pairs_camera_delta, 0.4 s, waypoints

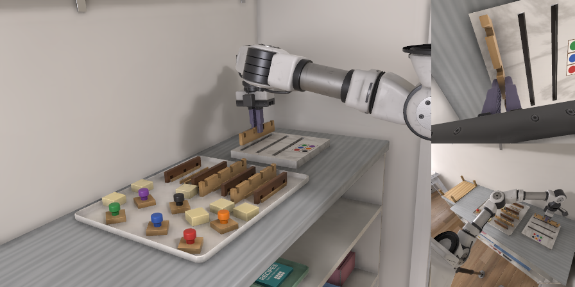R 130 -46 1403, 10 97 23, 80 6 -59, 9. Base. Camera 435, -6 -95 -29

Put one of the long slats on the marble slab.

position x=+0 y=+4 z=+0 rotation rx=+0.1 ry=+0.0 rz=+0.0 grip=-9 | base forward=+0 left=+0 turn_left=+0.0
